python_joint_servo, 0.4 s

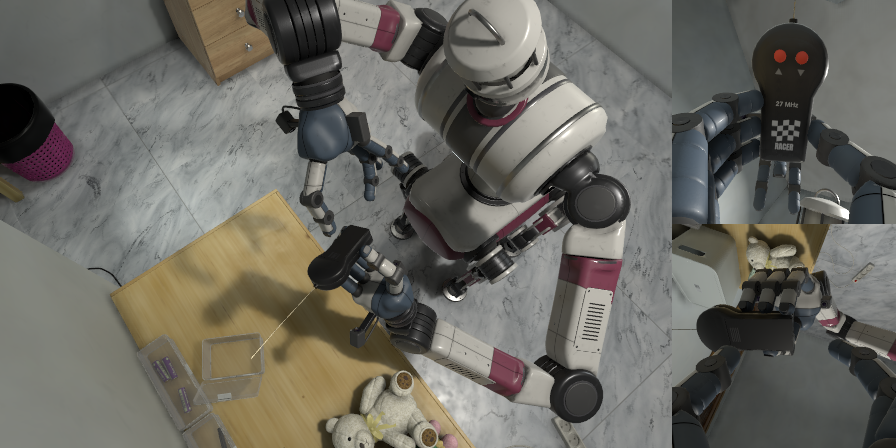R joints 156 20 112 80 118 85 56, 616 47 424, 15 60 -78, -92 -20 -34, 72, tips 0 -45 145, 23 102 129, 0 44 147, -23 102 129. L joints 87 43 129 116 58 -37 13, 639 89 377, 19 -53 83, -35 75 56, 33, tips 0 26 145, 23 -24 147, 0 -24 147, -23 -24 147. Torso joints 22. Camera 781 244 973, -23 -31 -92, -81 59 0
right.servo_j([2.727, 0.349, 1.948, 1.388, 2.065, 1.488, 0.970])
right.gripper.move(0.072)
right.move_thumb(0.000, -0.045, 0.145)
right.move_index(0.023, 0.102, 0.129)
right.move_middle(0.000, 0.044, 0.147)
right.move_ring(-0.023, 0.102, 0.129)
left.servo_j([1.514, 0.753, 2.252, 2.029, 1.012, -0.642, 0.226])
left.gripper.move(0.033)
left.move_thumb(0.000, 0.026, 0.145)
left.move_index(0.023, -0.024, 0.147)
left.move_middle(0.000, -0.024, 0.147)
left.move_ring(-0.023, -0.024, 0.147)
torso.move(0.022)

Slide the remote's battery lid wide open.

right.servo_j([2.724, 0.337, 1.946, 1.389, 2.067, 1.486, 0.972])
right.move_thumb(0.000, -0.046, 0.144)
left.servo_j([1.513, 0.752, 2.243, 2.031, 1.023, -0.665, 0.210])
left.gripper.move(0.018)
left.move_thumb(0.000, -0.006, 0.130)
left.move_index(0.023, -0.006, 0.141)
left.move_middle(0.000, -0.006, 0.141)
left.move_ring(-0.023, -0.005, 0.141)
